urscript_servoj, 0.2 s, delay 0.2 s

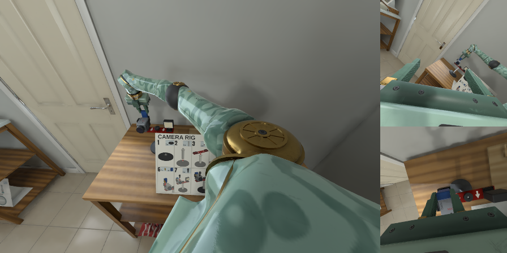R joints 87 40 -80 38 -144 99 34, 606 -523 257, 13 -28 -95, -92 -40 -1, 31. L joints -25 44 25 137 -86 43 -34, 370 249 344, 68 -73 -7, -64 -64 43, 110. Torso joints 457. Base. Head -63 38. Camera 71 -77 647, 36 -70 -62, -89 -46 0
servoj([1.5180, 0.7034, -1.3970, 0.6593, -2.5085, 1.7245, 0.5955]) # right
rq_move(183) # right
servoj([-0.4369, 0.7652, 0.4326, 2.3859, -1.5002, 0.7577, -0.5863]) # left
rq_move(0) # left
set_torso([0.457])
set_base([0.000, 0.000, 0.0000])
set_head([-1.0972, 0.6677])

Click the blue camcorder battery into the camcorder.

servoj([1.4990, 0.6939, -1.3892, 0.6403, -2.5021, 1.6996, 0.6011]) # right
rq_move(207) # right
servoj([-0.4354, 0.7662, 0.4307, 2.3852, -1.5013, 0.7567, -0.5849]) # left
set_base([0.000, 0.000, 0.0003])
set_head([-1.0953, 0.6677])
